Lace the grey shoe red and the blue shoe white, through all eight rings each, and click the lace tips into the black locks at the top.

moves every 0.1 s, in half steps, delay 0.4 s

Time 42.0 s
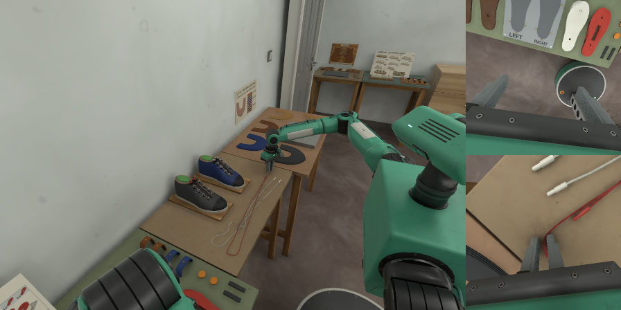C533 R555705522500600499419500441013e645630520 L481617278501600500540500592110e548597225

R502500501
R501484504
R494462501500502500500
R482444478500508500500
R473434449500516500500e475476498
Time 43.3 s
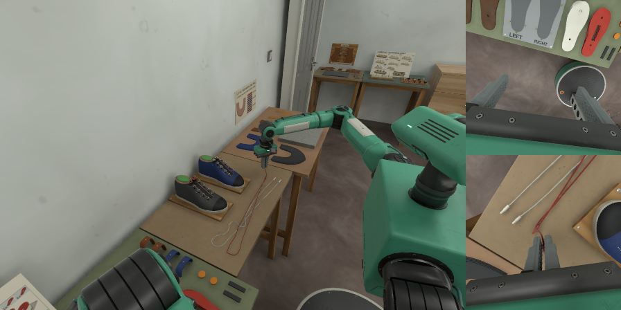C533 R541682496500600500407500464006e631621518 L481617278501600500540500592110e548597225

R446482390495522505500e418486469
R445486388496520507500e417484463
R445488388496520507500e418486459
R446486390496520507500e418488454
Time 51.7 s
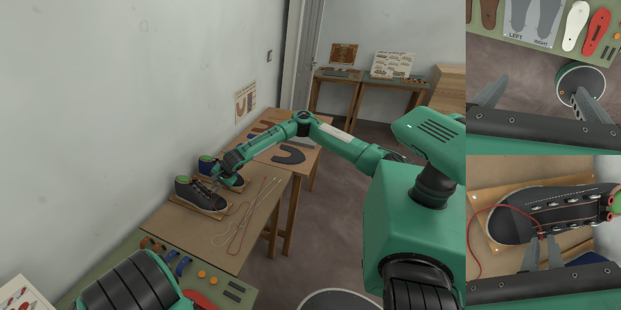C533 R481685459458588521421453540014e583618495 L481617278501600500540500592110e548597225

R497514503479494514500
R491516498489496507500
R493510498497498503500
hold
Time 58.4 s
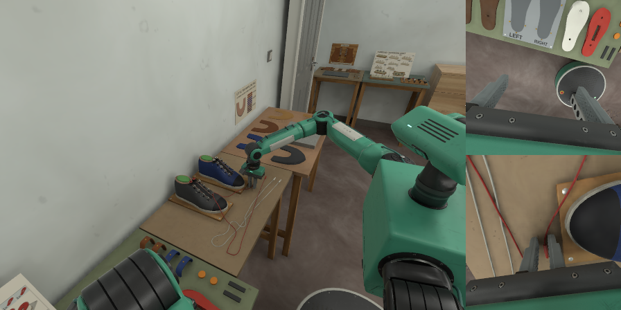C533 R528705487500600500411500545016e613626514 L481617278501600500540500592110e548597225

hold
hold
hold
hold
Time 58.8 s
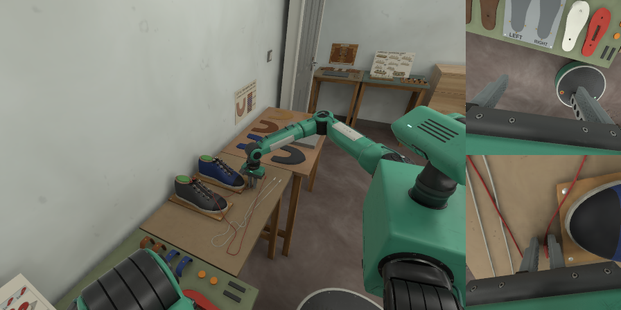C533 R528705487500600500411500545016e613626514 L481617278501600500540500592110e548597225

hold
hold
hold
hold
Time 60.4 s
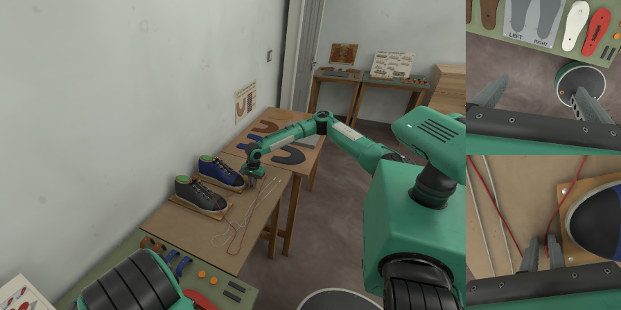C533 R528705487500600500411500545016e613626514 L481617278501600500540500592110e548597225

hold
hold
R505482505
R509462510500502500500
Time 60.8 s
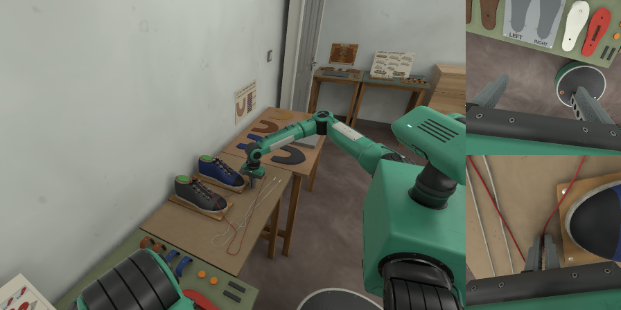C533 R528705487501600500411501545005e613626514 L481617278501600500540500592110e548597225

R528444522500510500500
R551434532500520500500
R572432542498530500500e579474517
R584432547498536500500
R589432550500538500500
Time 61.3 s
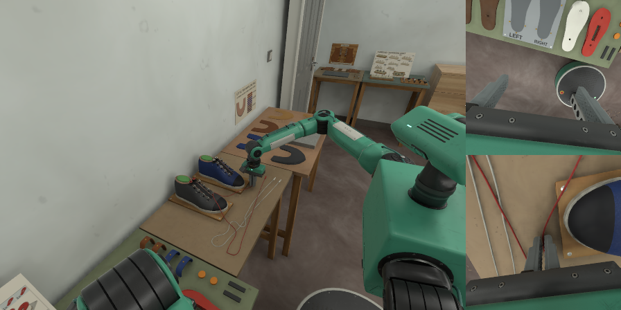C533 R529700488501600500411500546005e617624515 L481617278501600500540500592110e548597225

R591432549500538498500
R591432551500538498500
R591432551500538498500
R593432551500538498500
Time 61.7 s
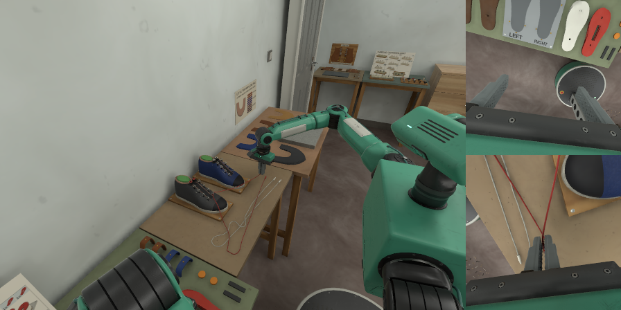C533 R545686498499600500424500566005e638620519 L481617278501600500540500592110e548597225

R594432553500540498500
R592434553500538498500
R589434550500538500500
R570442540500542500500
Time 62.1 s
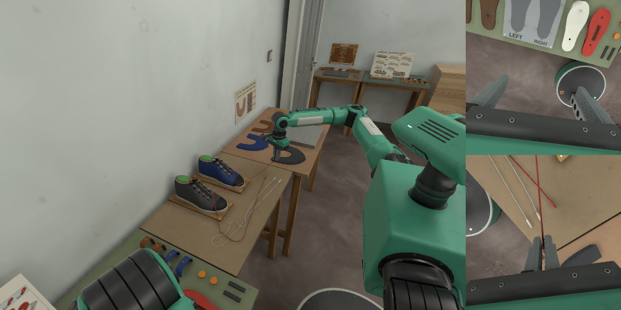C533 R564671509500600500446500584005e659621519 L481617278501600500540500592110e548597225

R541452525500544498500
R486474495498542500500
R435500465497540503500e453472510
R407514449497540503500e429460512
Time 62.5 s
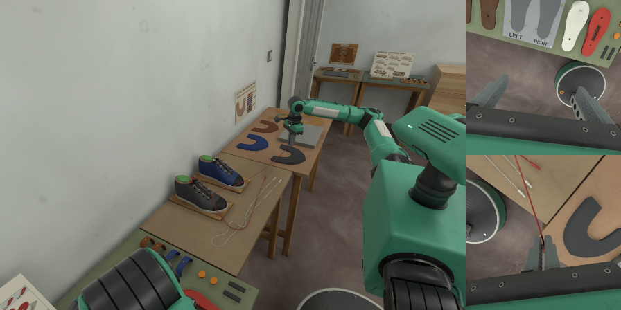C533 R583657519499600499473500596005e674625516 L481617278501600500540500592110e548597225

R400516447497540505500
R401518442495540505500
R401518442496540507500
R401516442496540507500
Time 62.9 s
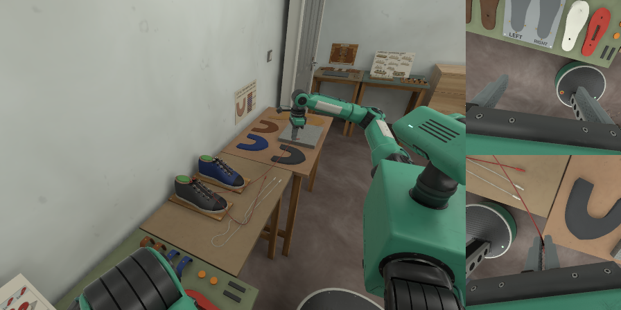C533 R577654517498600498505502600005e665620517 L481617279501600500540500592110e548597225

R401516442495540505500
R401518442495540505500e407476490
R403520444496540507500e410478485
R405518441496540507500
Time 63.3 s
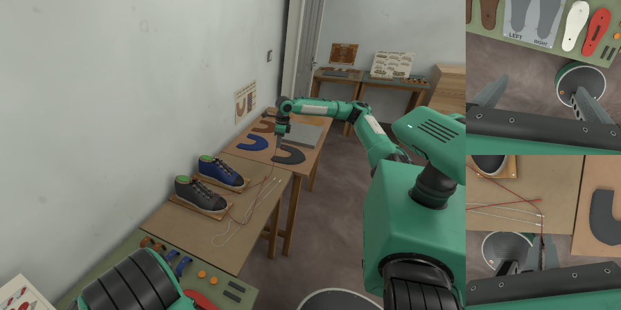C533 R555658505494600497534505594005e647615518 L481617278501600500540500592110e548597225

R407518441495540505500
R405518441495540505500
R405518441496540507500e407494468
R407518443498544509500e410492463
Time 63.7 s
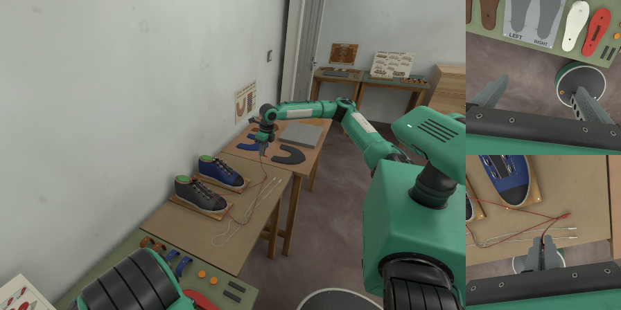C533 R533662493489599497560509579005e627611515 L481617278501600500540500592110e548597225

R411518448499546511500e414496460
R415518455500552516500e426496461
R418518467503558522500
R427516479509560527500
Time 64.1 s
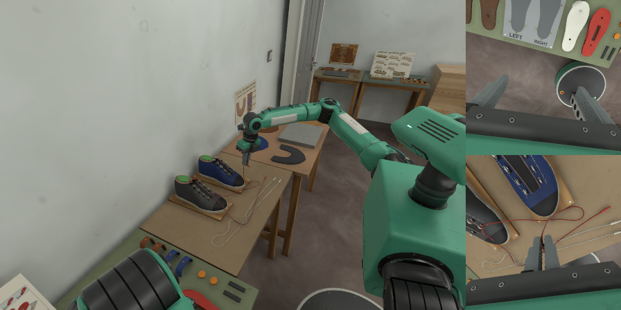C533 R512667480485599498581514557005e607609508 L481617278501600500540500592110e548597225

R439518486511562528500
R449518484516564529500
R453522477519564526500e434490442
R461524468520558522500e425494430
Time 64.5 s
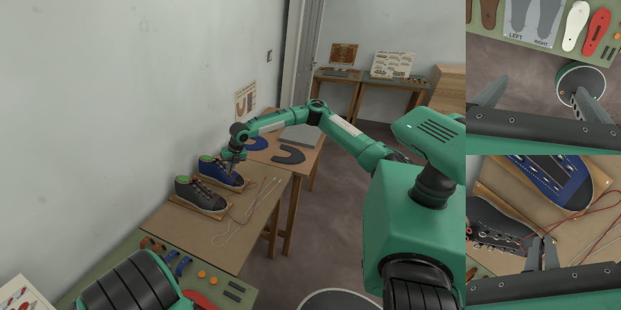C533 R494671471474596508595524521005e593608500 L481617278501600500540500592110e548597225

R468522465519552518500e426504428
R478520468516542515500e436510434
R483516475513534511500
R493508487506520507500
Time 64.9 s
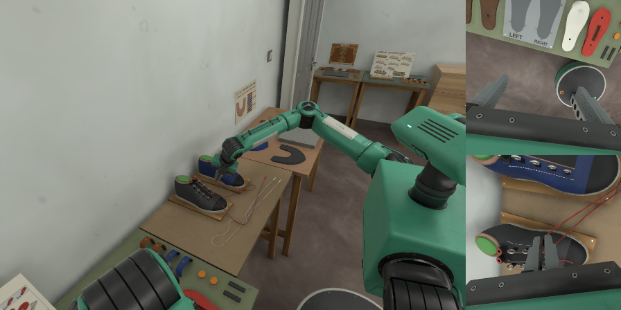C533 R482676466465587534589543481005e579606488 L481617278501600500540500592110e548597225

hold
R505498503500500500500
hold
hold
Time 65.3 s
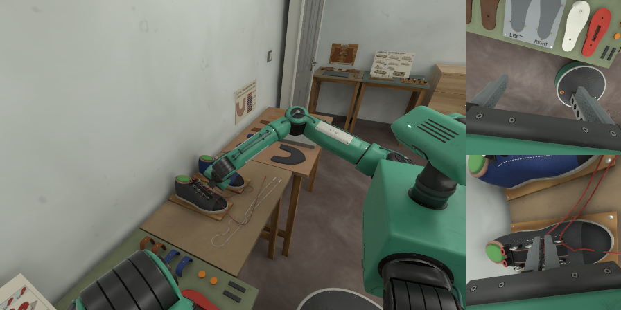C533 R477680460470579553576554463005e569608477 L481617278501600500540500592110e548597225

hold
hold
R500500500499502502500
R498502499
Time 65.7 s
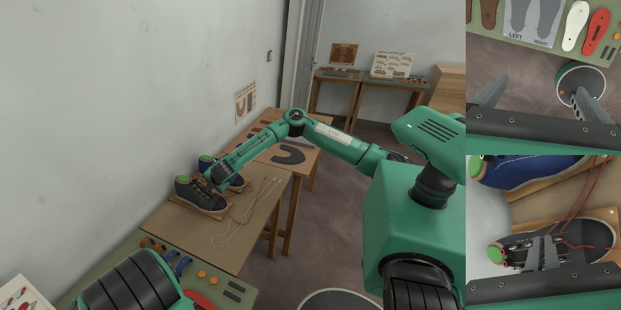C533 R477680460470579553575554462005e569608477 L481617278501600500540500592110e548597225

R496504499499504502500
R496506499
R498506499499504502500
R498504499
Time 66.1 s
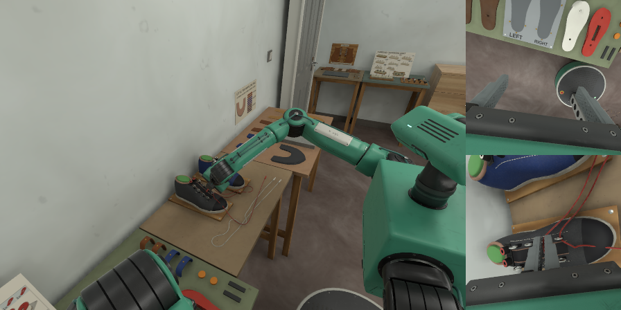C533 R476680460470579553574555461005e568608477 L481617278501600500540500592110e548597225

R497502497
R497502495
R496500493
R496500493
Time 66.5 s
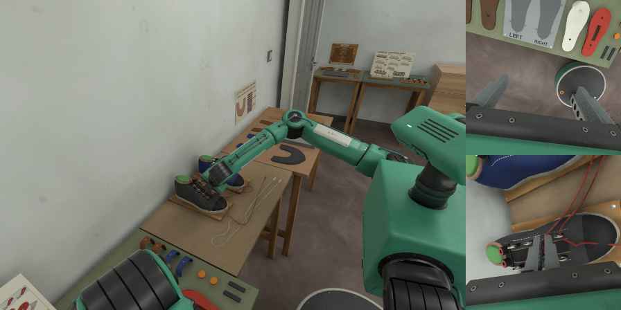C533 R475682459470579553572555459005e567610476 L481617278501600500540500592110e548597225

R497502495
R497502495
R497502495
R499502494
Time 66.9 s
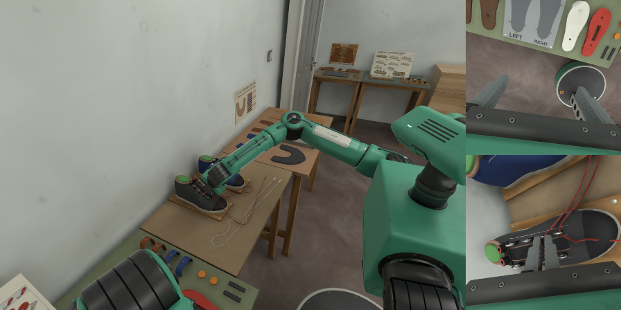C533 R474683458470579553572555459005e566611474 L481617278501600500540500592110e548597225

R501498496
R501496496
R501496496
hold
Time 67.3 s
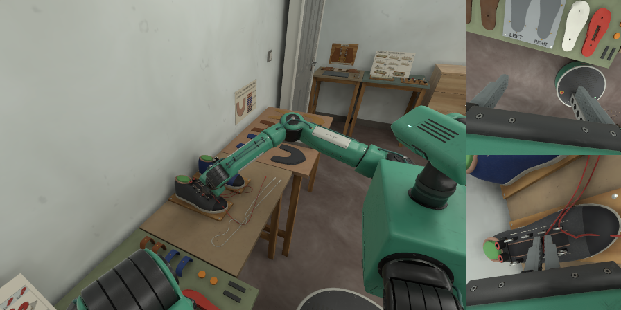C533 R472683456470579553572555459005e565612473 L481617278501600500540500592110e548597225

R501498496
R499500494498500500500
R497502497491494504500
R498502499482488511500e520502530
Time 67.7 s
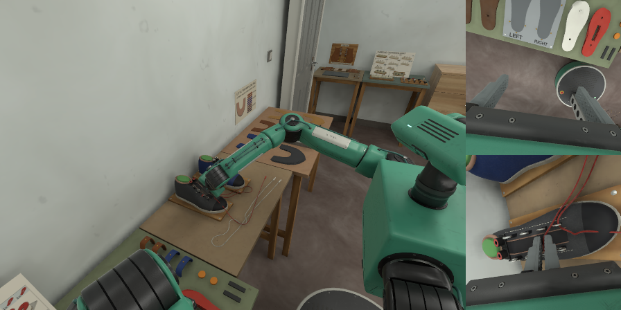C533 R472683455470579553572555459005e564612472 L481617278501600500540500592110e548597225

R499502502477484514500
R498502500474482513500
R498502499476482512500
R497502497478484512500
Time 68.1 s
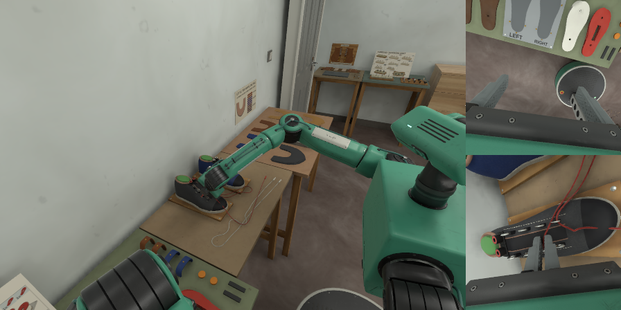C533 R471684454467581549572555458005e566612475 L481617278501600500540500592110e548597225

R500500498487490507500
hold
hold
R502498500500500500510
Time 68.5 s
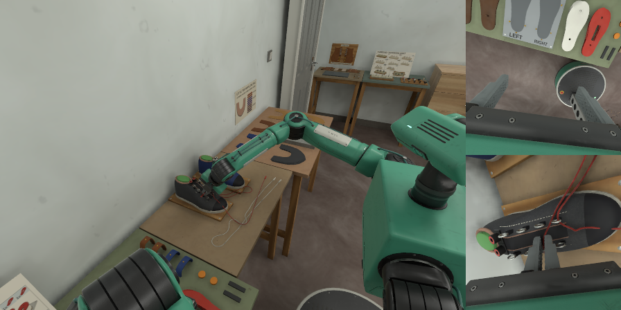C533 R470685454454584529573554458005e573615485 L481617278501600500540500592110e548597225

R502498500498500500508
R502498500
hold
hold
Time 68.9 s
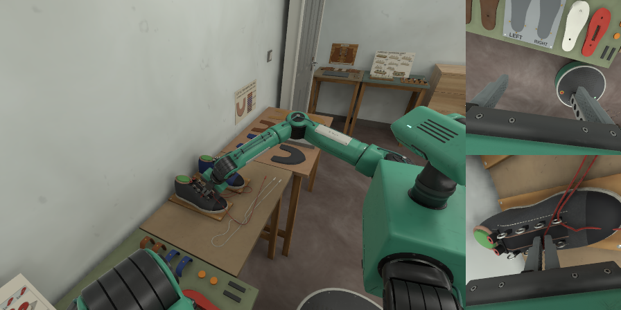C533 R470685454452584525573554458005e574616486 L481617278501600500540500592110e548597225

R508490498502498500500
R513480495504494499500
R509478485504494499500
R500484477502496500500e488490484
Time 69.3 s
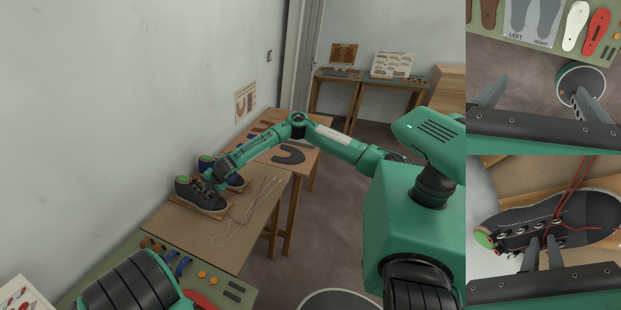C533 R470685454452584524573554458014e574616486 L481617278501600500540500592110e548597225

R491492473e482492478
R490496478
R495500487
hold
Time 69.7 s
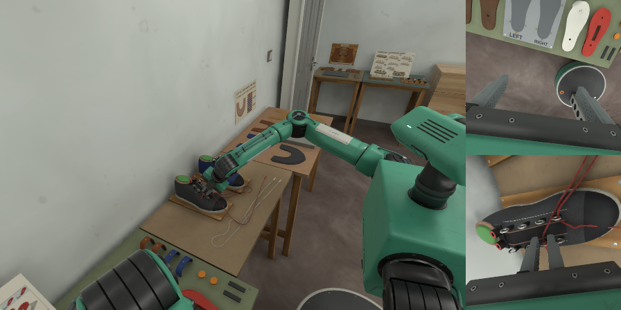C533 R471682451452584525575554461013e574613485 L481617278501600500540500592110e549597225

hold
hold
R500502500509502496500
R496506499518502491500
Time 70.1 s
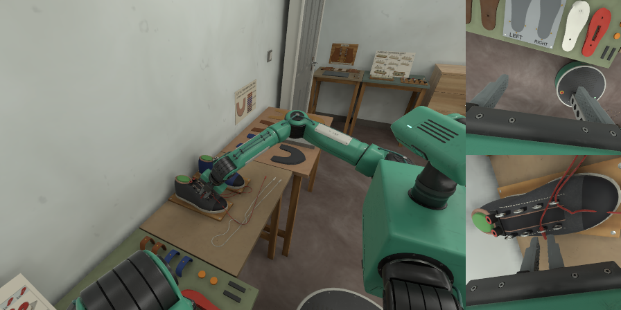C533 R469682447452584525575554462013e572613483 L481617278501600500540500592110e548597225

R496510499520502491500
R497512503518504491500
R498512507511502495500
R496510507
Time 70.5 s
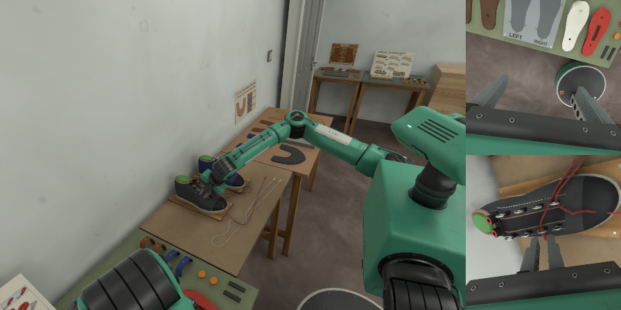C533 R469682447454584529576554464013e569613479 L481617278501600500540500592110e548597225

R500506506502500500500
hold
hold
hold
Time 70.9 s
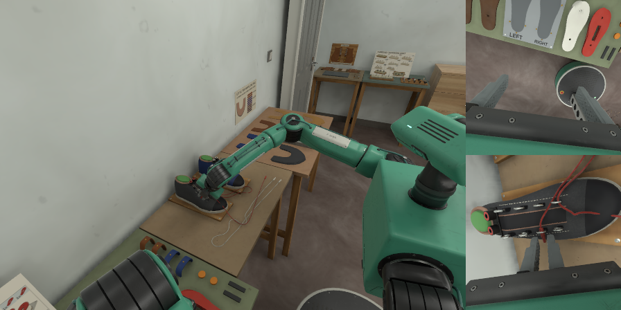C533 R467685448458582538578554469013e566614475 L481617278501600500540500592110e548597225

R502498501498500500487
hold
hold
hold
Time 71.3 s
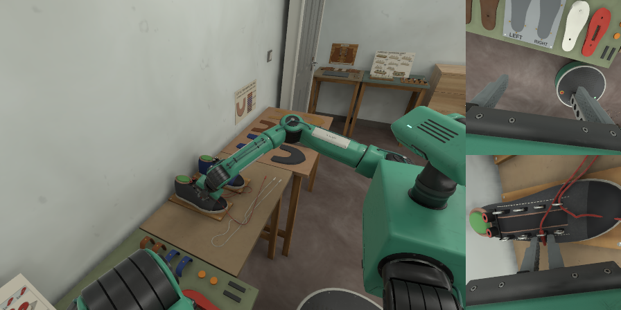C533 R467686448459582539578554469013e565614474 L481617278501600500540500592110e548597225

R501498498
R497498488
R492498475e483502475
R488496460490496494500e483504473
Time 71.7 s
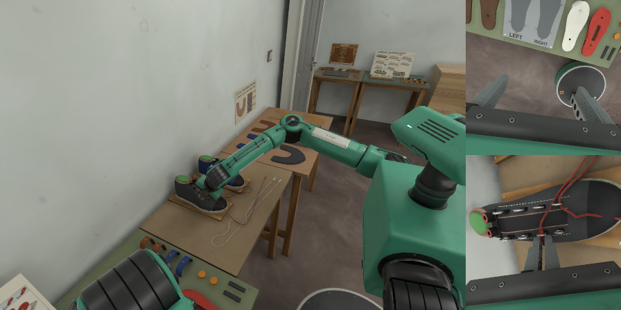C533 R467686448459583538578554469006e566614475 L481617278501600500540500592110e548597225

R489492447479490489500e484512479
R495494431468482479500e483522480
R500502418464476470500
R508522409470468462500
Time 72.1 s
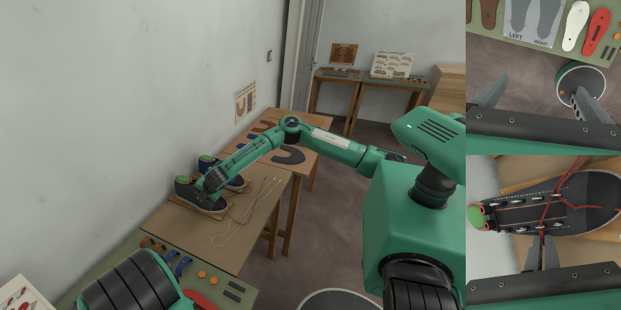C533 R465685443460584536579552468006e563614471 L481617278501600500540500592110e548597225

R516544407482464461500
R516552409489466464500
R517550411492470469500
R512540415495478479500e469536409
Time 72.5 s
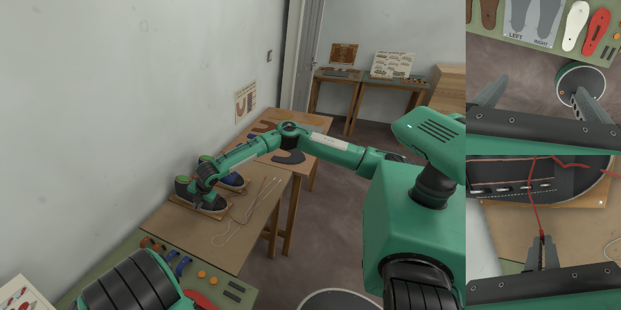C533 R464687426476597509593525474006e559621465 L481617278501600500540500592110e548597225

R507530420498488490500e476524421
R502522427e483518434
R502520442500498500500
R501514479
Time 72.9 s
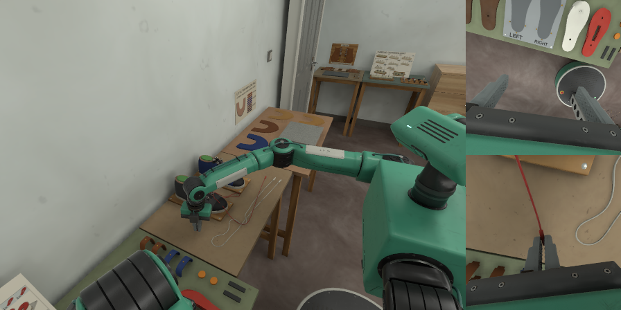C533 R467698407499600500600501494006e551630447 L481617278501600500540500592110e548597225

R504514516500500500500
R503512530
R504512524
R503506512
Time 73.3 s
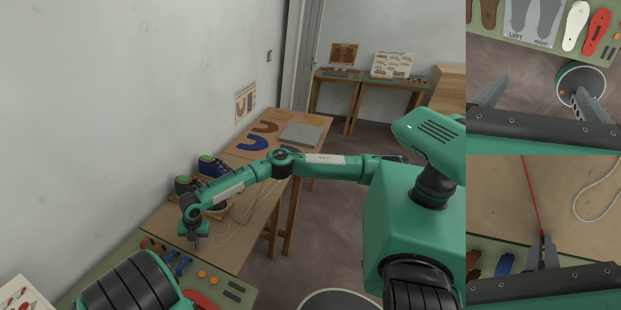C533 R467703395500600500600500497006e549633437 L481617278501600500540500592110e548597225

hold
R504500501
hold
hold
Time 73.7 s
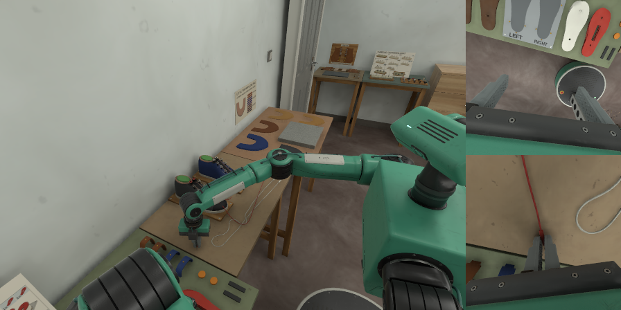C533 R467705399500600500600500497006e549635440 L481617278501600500540500592110e548597225

R504500501500500500510
hold
hold
hold
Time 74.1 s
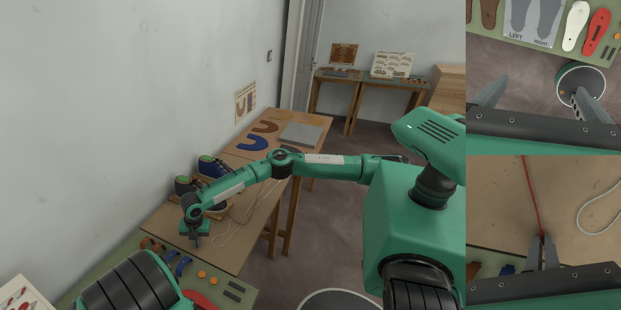C533 R467705399500600500600500497006e549635440 L481617278501600500540500592110e548597225

R502496501
R501494506
R503490514
R504492524
